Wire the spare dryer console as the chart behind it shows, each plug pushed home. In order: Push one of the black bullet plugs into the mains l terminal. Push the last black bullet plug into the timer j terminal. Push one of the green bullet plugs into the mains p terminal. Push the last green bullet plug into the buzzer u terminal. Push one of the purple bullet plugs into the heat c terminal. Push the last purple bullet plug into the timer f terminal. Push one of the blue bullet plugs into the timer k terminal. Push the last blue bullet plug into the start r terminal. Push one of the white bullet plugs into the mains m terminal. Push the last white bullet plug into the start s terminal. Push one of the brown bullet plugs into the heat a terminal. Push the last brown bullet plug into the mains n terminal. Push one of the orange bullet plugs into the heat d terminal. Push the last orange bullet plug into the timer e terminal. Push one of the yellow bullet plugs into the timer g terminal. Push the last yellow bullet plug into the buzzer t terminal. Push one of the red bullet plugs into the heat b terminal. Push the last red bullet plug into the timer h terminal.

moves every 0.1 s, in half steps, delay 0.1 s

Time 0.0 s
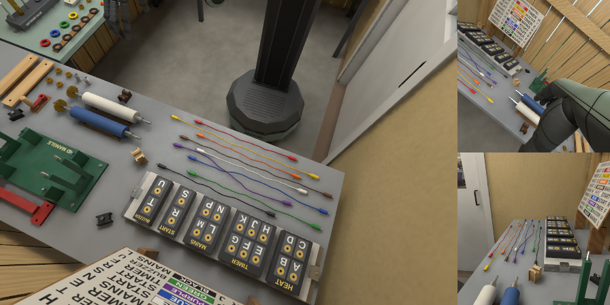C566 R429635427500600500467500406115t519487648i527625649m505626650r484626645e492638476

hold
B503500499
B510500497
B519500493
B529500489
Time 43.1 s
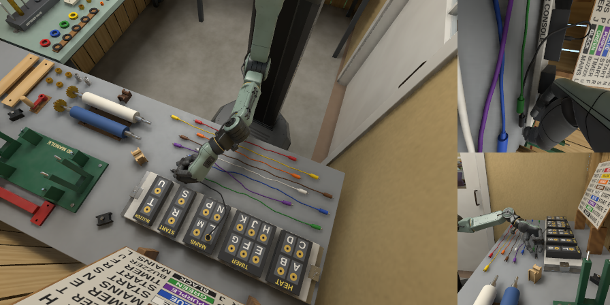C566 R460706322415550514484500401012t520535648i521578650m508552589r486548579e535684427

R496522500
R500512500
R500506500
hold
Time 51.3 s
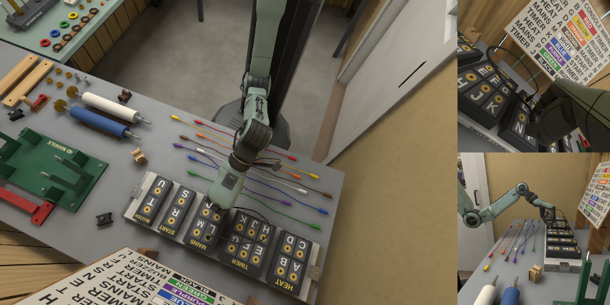C566 R502685285482598487458480412000t520542648i522569650m508554576r486552568e531677395

R534494469495490463500
R534494469494490464500
R534494469494490464500
R534496469497490463500
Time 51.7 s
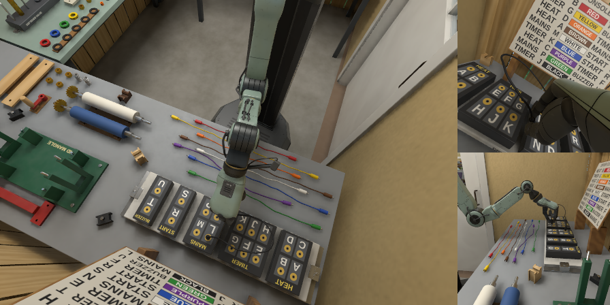C566 R511684278511598483460489409000t520542648i522569650m508554576r486552568e528674389

R534496469497490463500
R534498469494490464500
R531502470493490466500
R525510478497492472500
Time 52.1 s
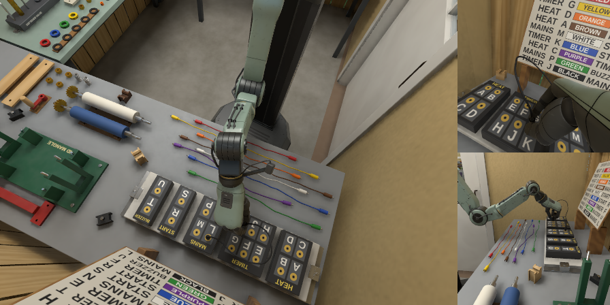C566 R520683271538591482466496406000t520542648i522569650m508554576r486552568e524671385

R516516485497496481500
R509518491498498490500t502512496i502489496
R503516497t501507498i501493498r500500499
R502510501498500499500t501506499i501495499
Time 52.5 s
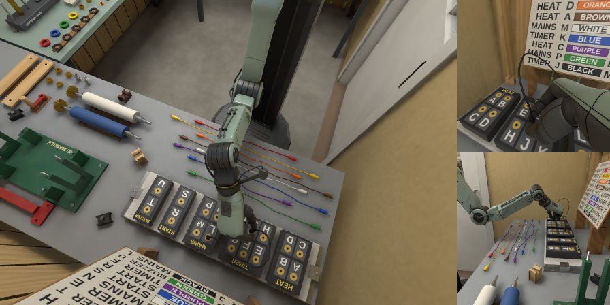C566 R523686268550585483469499405000t520542648i522569650m508554576r486552568e523671385

R500504500r500500501
Ri501494498m500500501r500500501
Rt501506498
hold
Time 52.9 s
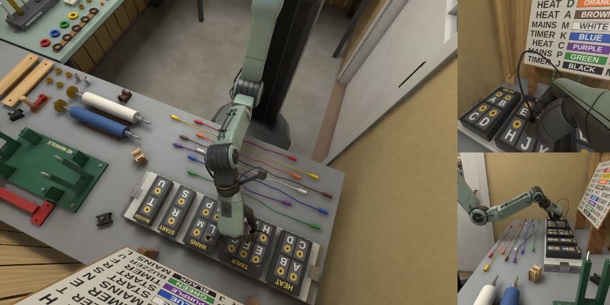C566 R523687268550585482469498405001t520542649i522570650m508554576r486552568e523671385

hold
hold
R502506501502500496500
R503512499504500495500
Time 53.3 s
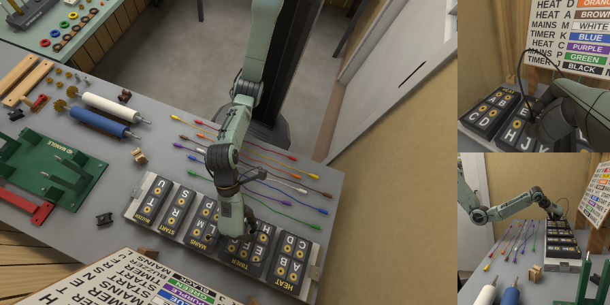C566 R524687268550585482469498405001t520542648i522570650m508554577r486552568e523671385

R501514498
R500512500
R499510502
R499510502t501507498
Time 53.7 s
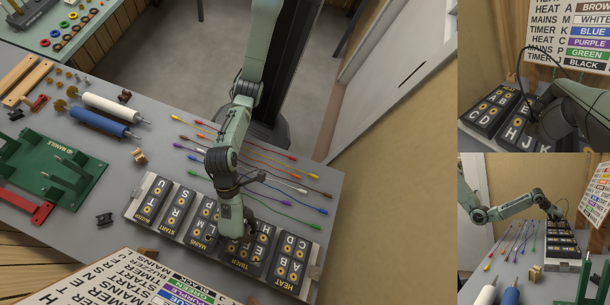C566 R524689268552584483469500405001t520542648i522570650m508554577r486552568e523671385

R500510500t501508498i501492498
Rt501510497i501490497m500500499
Rt501511497i502489497r500500499
Rt501513496i502488496
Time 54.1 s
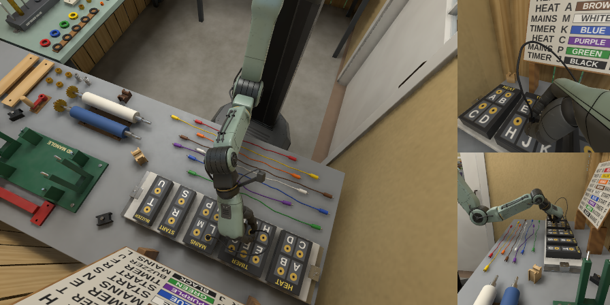C566 R524690267552584483469500405000t521542648i522569650m508554576r486552568e523671385

Rt501514495i502486495
hold
hold
Rt501514496
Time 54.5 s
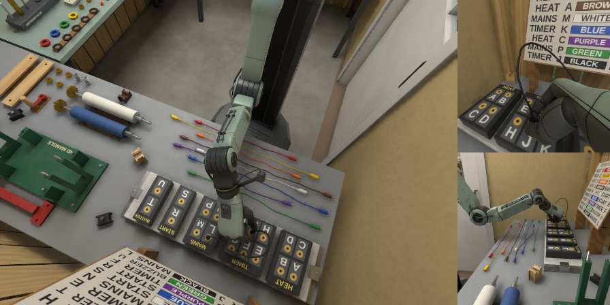C566 R524690267552584483469500405000t521542648i522569650m508554576r486552567e523671385

Rt502522492i504479491m500500501r500500501
Rt503530488i506471487
R499510502t503531487i505471486
R499512502m500500499
R499516502r500500499
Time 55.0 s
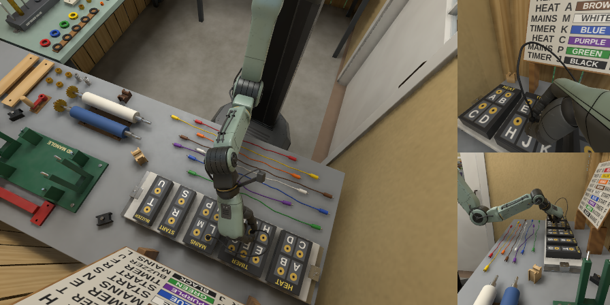C566 R524690267552584483469500405000t521543648i523568650m508554577r486552568e523671385

R499520502i504471486
R500524500
R500526500
R501522503
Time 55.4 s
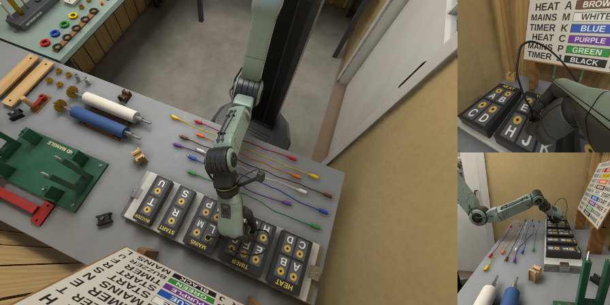C566 R524692267552584483469500405000t521543648i522568649m509554576r486552567e523672386

hold
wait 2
R501518503t502523492i504477491
R501512503502500501500t501508498i501492498
R502506501t500499500i499500500
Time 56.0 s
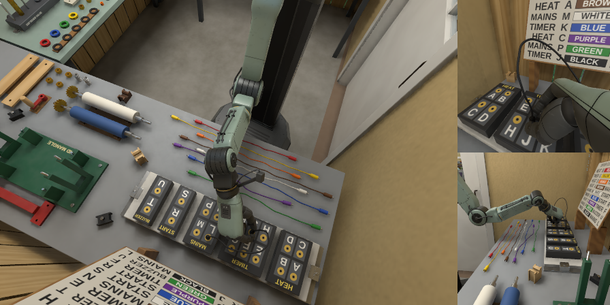C566 R524692268552584483469500405000t522544648i526569650m508554576r486552567e523672386

R501498498500500500500i496501499
R495490502t499498500
R487476505t500499500i499500500
R477456507t500497500i499502500
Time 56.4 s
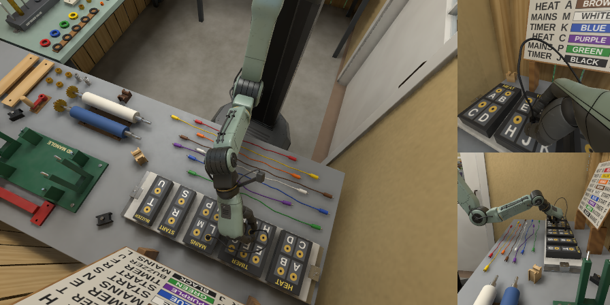C566 R523690268552584483469500405002t521541648i523572650m508554576r486552567e523672386

R474442510497496501500t500494500i499505500m500499504r500499504
R477434507491490505500t499494500m500499509r500499506
R484436506488486508500i499504500m500500507r500499506
R492442503484480510500m500500503r500499507
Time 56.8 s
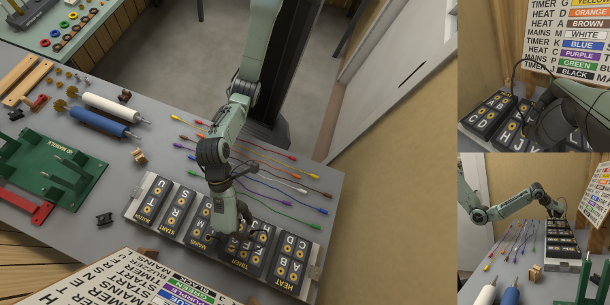C566 R518677270550584481473495404010t520536648i521577650m509552581r486550572e519670383

R499446502481476513500m499500503r500499506
R499448502479474512500r500498505
R502450501479474512500r500499503
R504450502478474514500t500500501m500500503
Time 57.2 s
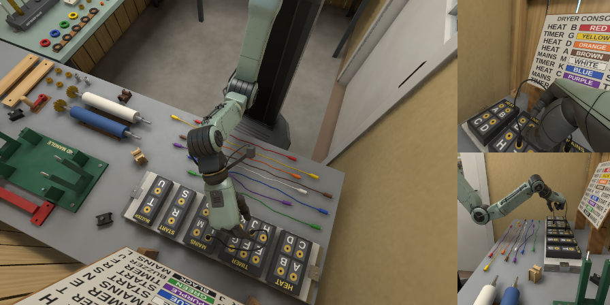C566 R517665270546586477492478403011t520535648i521577650m508552585r486549579e516668381

R506450501476474513500
R514454504477474512500m500500503
R522458505479474512500m500500503
R531464505478474514500
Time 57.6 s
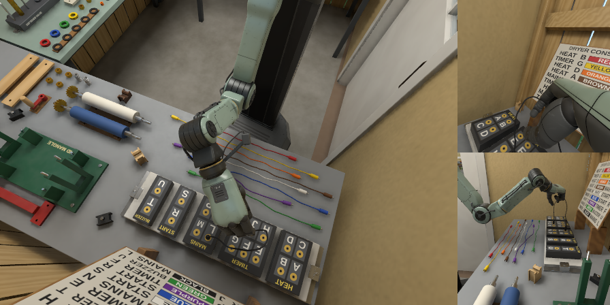C566 R520655270542586471515462409011t520535649i521577650m508552588r486548579e515666379

R540472505478474514500
R545482507479474512500
R547490508479474512500
R549498509479474512500
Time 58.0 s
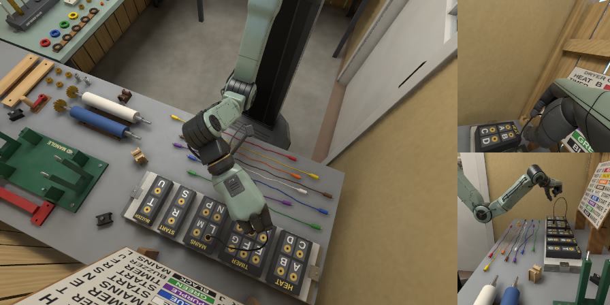C566 R528649271538585464537450421011t520535649i521577650m508552590r486548579e517666379

R550500507479474512500
R550500507478474514500
R549502509478474514500
R549502509479474512500
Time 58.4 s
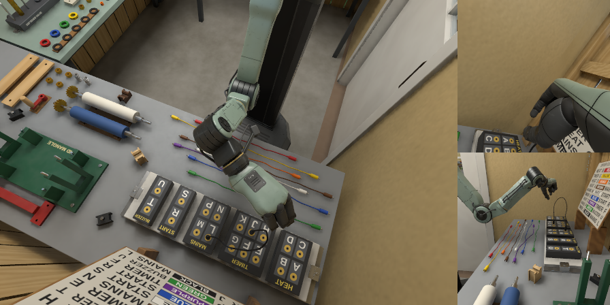C566 R539649273537583457557444440011t520535649i521577650m508552590r486548579e520667379

R549502509479474512500
R549502509479474512500
R549500509479474512500
R548500506478474514500
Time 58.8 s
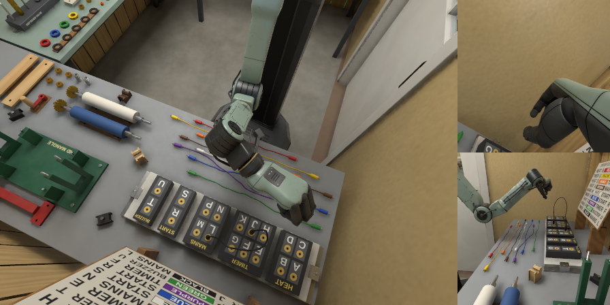C566 R550649275537579451573442463011t520535649i521577650m508552590r486548579e523668379

R548500506478474514500
R549502509479474512500
R547502508478474514500
R547506508478474514500
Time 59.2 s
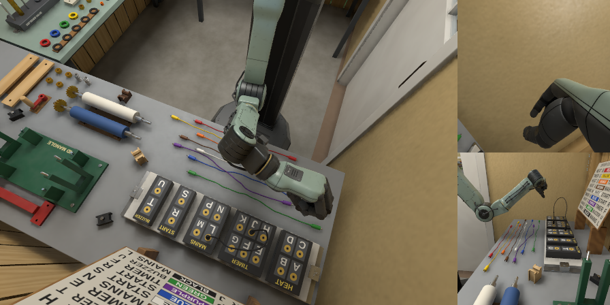C566 R561649276539574446584447488011t520535649i521577650m508552590r486548579e526667377

R547512508479474512500
R545526507479474512500
R540538505478474514500
R532558506478474514500
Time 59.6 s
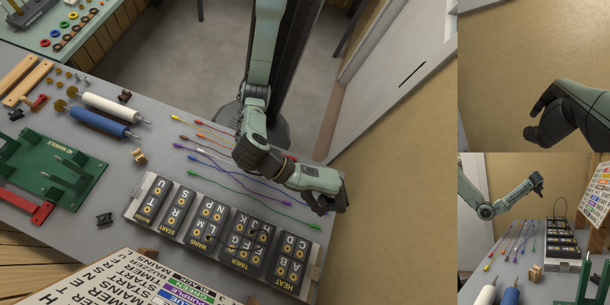C566 R572653278543569441589457514011t520535649i521577650m508552590r486548579e530667376

R524572504478474514500
R516580503478474514500
R508584501478474514500
R502586501478474514500
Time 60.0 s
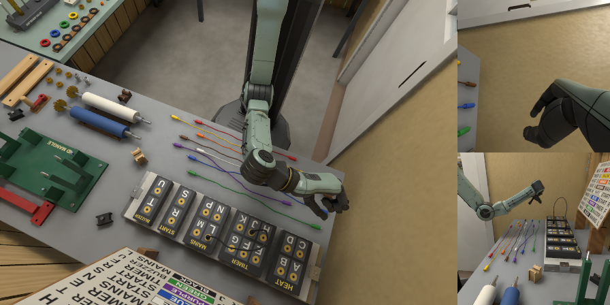C566 R577669278548563439588471539011t520535649i521577650m508552590r486548579e532668378

R497586501478474514500
R497586501478476514500
R498584499480476515500
R502576496483478514500
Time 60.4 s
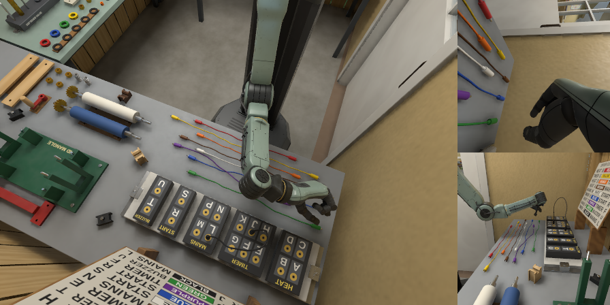C566 R577688278554558438580488559011t520535649i521577650m508552590r486548579e532667377

R506562492486484511500
R506544492492490507500
R505524494496494505500
R503510497
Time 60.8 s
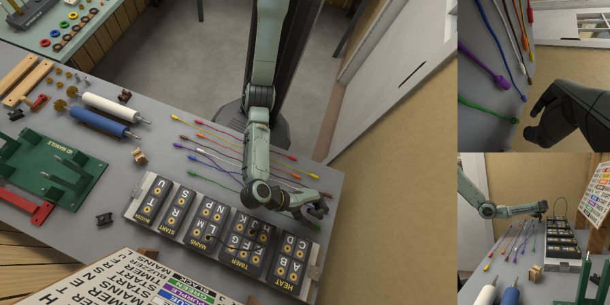C566 R578701277557556440573499568011t520535649i521577650m508552590r486548579e532665374

hold
hold
R504510495
R509524491
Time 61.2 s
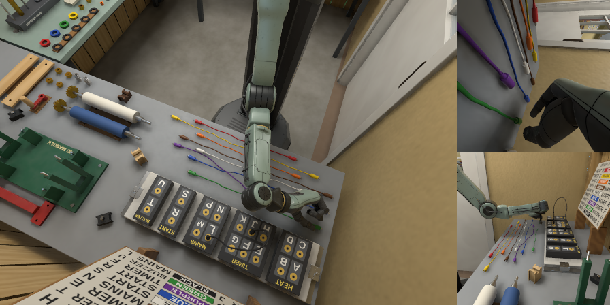C566 R579702277557556440573500568011t520535649i521577650m508552590r486548579e533665373

R509530489
R507530490500502500500
R504522495
R503514499
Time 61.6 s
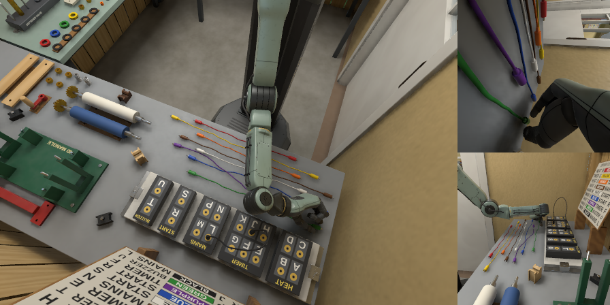C566 R580708274556556439573500568011t520535649i521577650m508552590r486548579e533663371

hold
hold
Rt500503500i500499500
Rt500506499i500496500
hold
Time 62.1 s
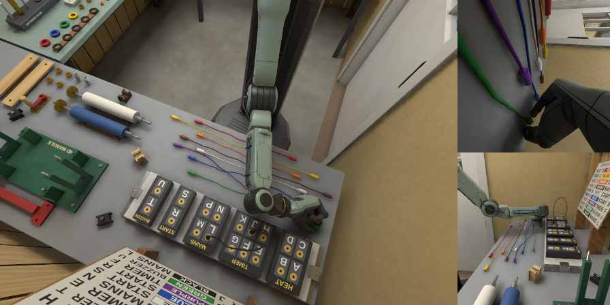C566 R581709274556556439573500568010t520536649i521577650m508552590r486548579e533663371

Rt500505500i501495500
Rt500503500i501494500
Rt500503500i501494500
R498502499t500501500i500497499
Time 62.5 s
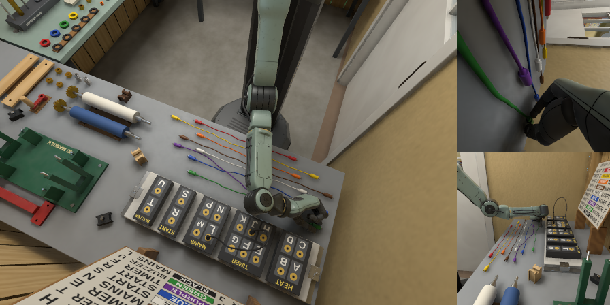C566 R581709274556556439573500568003t520541649i521574651m508552590r486548579e533663371

Rt500504499i501494498m500500498r500500499
Rt500506498i501493497m500499496r500500496
Rt500507498i501492498
Rm500500496r500500496
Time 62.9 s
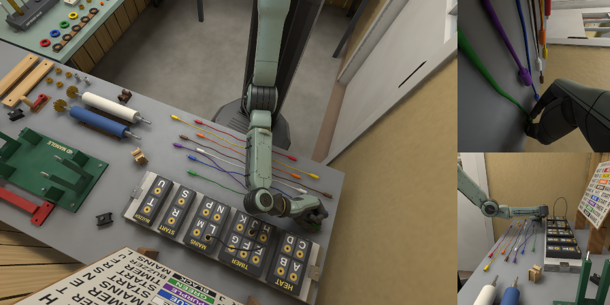C566 R581709274556556439573500568000t520543648i521572650m508552587r486549576e533663371

Rm500500496r500500497
Rm500500496r500500497
Rm500500496r500501497
R500498500
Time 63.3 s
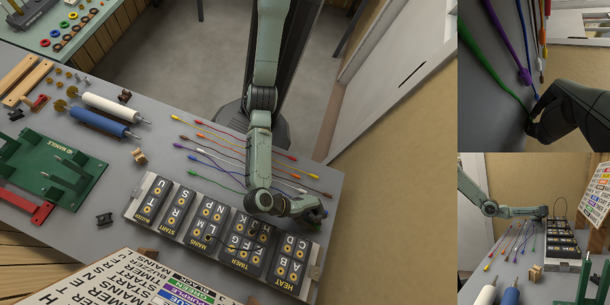C566 R580709274556556439573500568000t520543648i521572650m508552582r486549573e533663371

R500494500m500500497r500501497
R501484498t501505499i501494498m500501497r500501498
R501472498499502502500t501503499i501496499m500501499r500501499
R501462498498506504500m500501501r500500501
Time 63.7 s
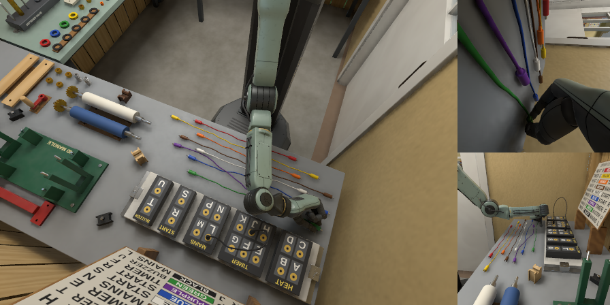C566 R580706274556556439574500568000t520543648i521572650m508553579r486550570e533664372

R500458496498512505500m500500502r500500502
R500458489498522510500i500496499m500500502
R499460487499530513500
R498460484496532514500
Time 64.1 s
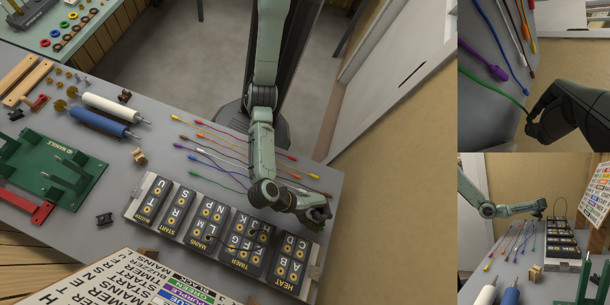C566 R580696272541559431583507555001t520543648i521572650m508553581r486550572e536668377

R500464485496534514500
R500474485496534514500
R498484484498534514500
R499492482497534516500
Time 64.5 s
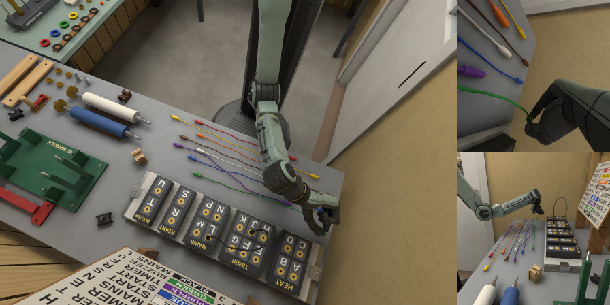C566 R579691268518561423592516535001t520543648i521572650m508553581r486550572e540671382

R501498483495534515500
R501500483495534515500t500504499i501495498r500499501
R501500483497536516500i501494498
R500500480497536516500t500505499m500500499r500500499
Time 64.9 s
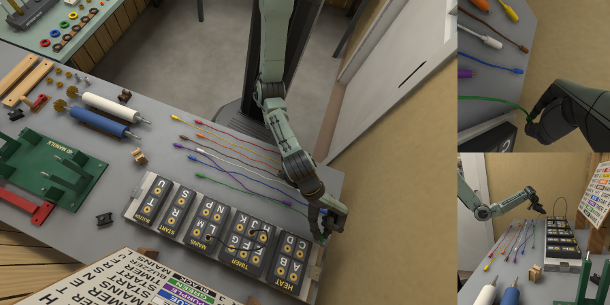C566 R577690264490559420595528509001t520543648i521572650m508553581r486550572e545672384

R500502480497534516500t500506499i501494499m500500498r500501498
R500502480497534516500
R500504480497534516500m500500498r500501498
R499506482498532514500i501493498
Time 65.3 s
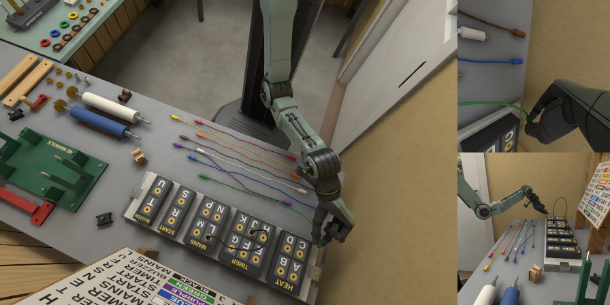C566 R576690260462555425590539483000t520543649i521572651m508553580r486550571e551670383

R498508484499528513500
R496510489498520510500
R495512496499512506500
R496512500t500505498i501495498
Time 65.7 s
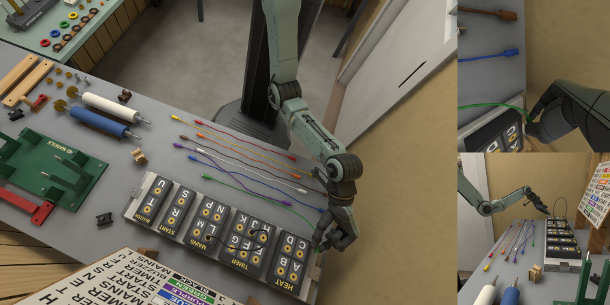C566 R574692257444550434582546466000t520543649i521572650m508553579r486551570e556668381

R496510500t499503499i500496499m500500501r500499501
Rm500500502r500499502
hold
Rt500503499m500500502r500500502
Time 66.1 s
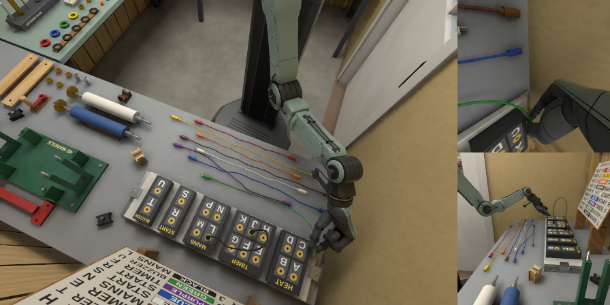C566 R574693257443550434581547465001t520543648i521572651m508553580r486550571e555668381

R499500502
hold
hold
R497502501499500502500
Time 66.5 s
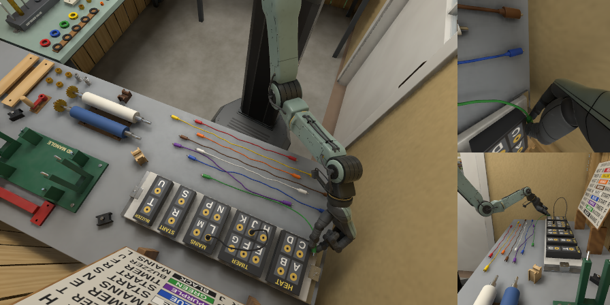C566 R574693257443550434581547465001t520543648i521572651m508553581r486550572e555668381

Rt501502500i501497499m500500501r500499501
R499502502498500499500m500500502r500499502
R497504503498500499500t500501500i500498499m500500503
Rr500500502
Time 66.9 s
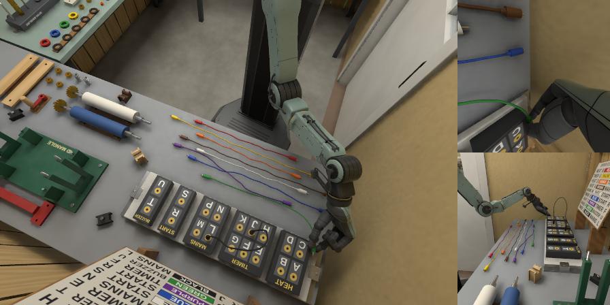C566 R573694258443549434581547465001t520542649i522572650m508553583r486549574e555669382

R497506503499498502500m500500502r500500502
Rt501502500
Rm500500502
Ri500499500r500500501
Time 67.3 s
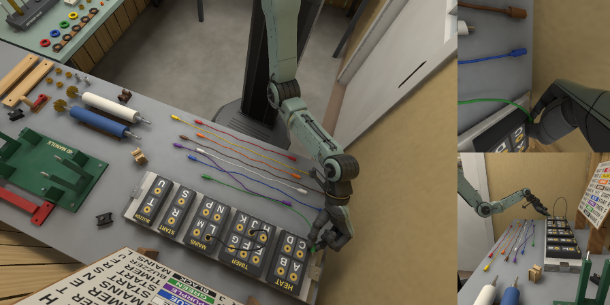C566 R573694258443548433581547465002t519541649i521572650m508553585r486549576e555669383

hold
hold
hold
R500498500t502506498i500496499
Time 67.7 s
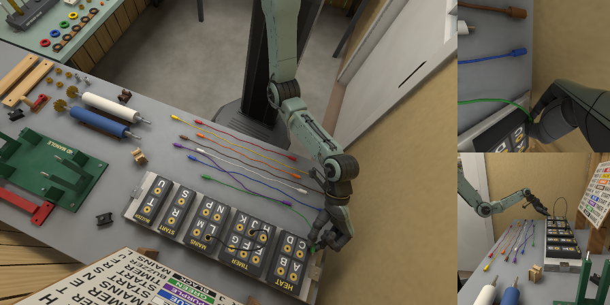C566 R573694258443548433581547465002t519541649i521572650m508553586r486549576e555669383

R503494499t503508497i501494498m500500497r500500497
R504484502501502498500t502508497m500500496
R503476508502506495500t501508498i501493498r500500497
R495472522506510487500m500500496r500501497
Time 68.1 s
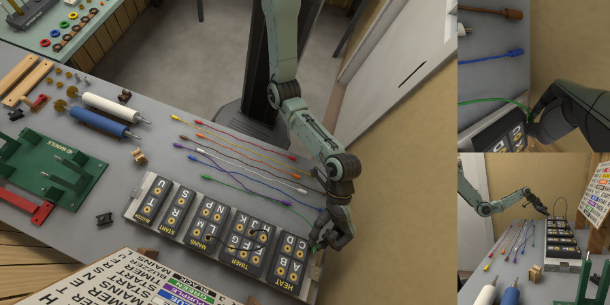C566 R573691259443550434581546464000t520543648i521572650m508553583r486549574e555669382

R483476538509514480500m500500496r500501497
R472480549513518475500i501492498r500501497
R466482555514520473500t501509497i502490497m500500497r500501497
R463484558515520472500t501511497i502488497m500501497r500501497
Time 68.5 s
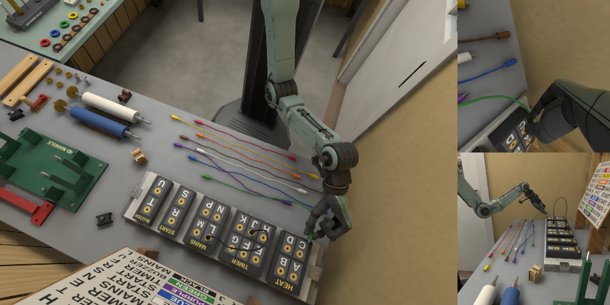C566 R568687270446565446584535457000t520543649i521572650m508553579r486551570e551671385

R461486557515522472500t501512496i502487496
R459486552515522472500t501513496i502486496m500501498
R455486546517522472500t502515495i503484495
R449490534517522472500
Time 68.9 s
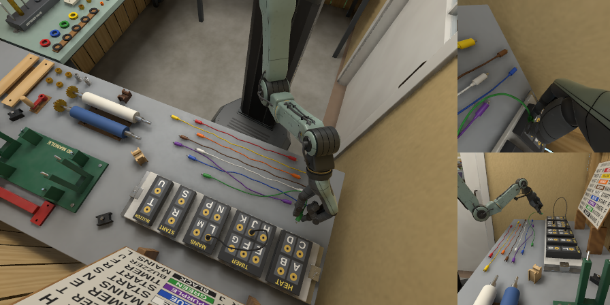C566 R560684282455581462582522447000t520544648i522571651m509554576r486551568e546673388

R445494525515522472500i502485495
R444496521515522472500
R443496518515520472500t501510497i500489496r500501499
R443496518515520472500t501509497i501491497
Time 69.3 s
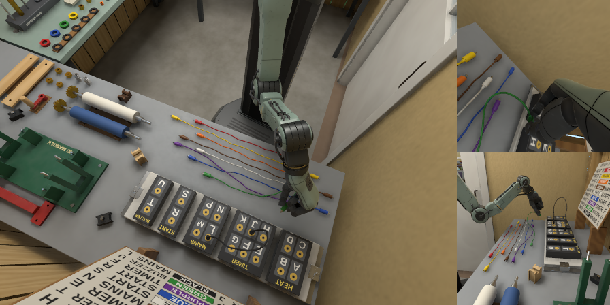C566 R548684288469592478577510436000t520544648i521571651m509554576r486551568e538673387

R443498518517522472500t501507498i501493498
R443500518517522472500r500500501
R443500518515520472500t501507498r500499501
R441498519515520472500m500499501
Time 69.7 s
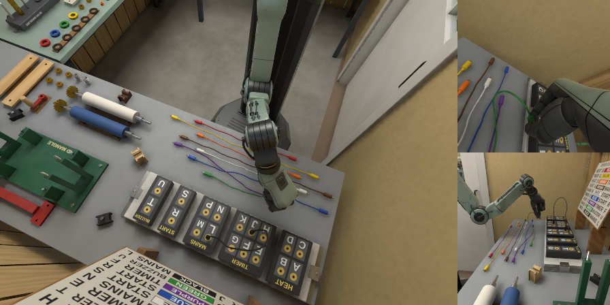C566 R536684292488599493567503426000t520543648i521572651m509554576r486552568e530673387

R441498519515520472500
R443500520515520472500
R443500518514520473500
R440500510514522473500
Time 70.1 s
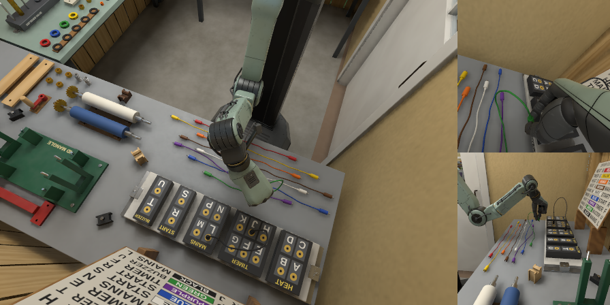C566 R524684297510599504554498416000t520543648i521572651m509553577r486551568e522672387

R436500502514522473500
R427500487515520472500
R420498473515520472500
R416500462514520473500t501508498i501491497
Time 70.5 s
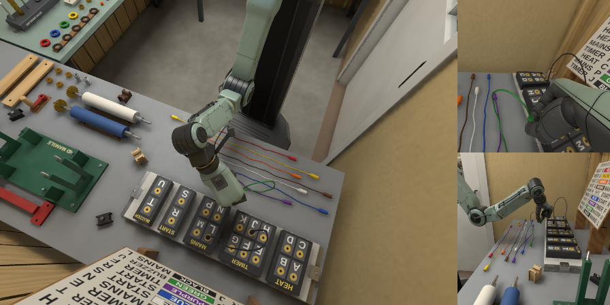C566 R507683294535593513538498408000t520543648i521572651m509553577r486551568e511667383

R415500460514520473500t502510497i502489497m500501499
R421500460513520475500t502511496i502488496
R427502463511518476500t502514495i502486495
R439510470508516482500t501515495i502484495
